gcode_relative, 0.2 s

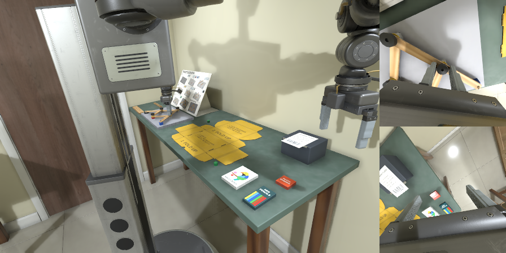R 552 -212 1000, 0 0 -100, 0 -100 0, 110. L 103 624 852, 0 0 -100, -19 -98 0, 33. Base. Camera 112 -646 1261, 8 92 -38, 99 -13 -10

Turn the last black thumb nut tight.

T2 G91 G1 X0.0 Y0.0 Z0.0 A0.0 B0.0 C22.6 S33.3
